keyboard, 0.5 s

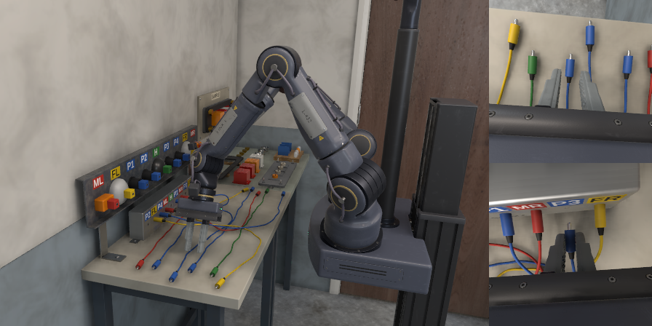R -152 521 1395, -39 91 11, 27 0 96, 12. L -113 513 972, -11 91 -39, -96 0 26, 24. Base. Camera 571, 1 28 96, 100 -3 0

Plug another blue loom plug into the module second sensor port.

R> a13 w4 x12 L> a2 f15 s7
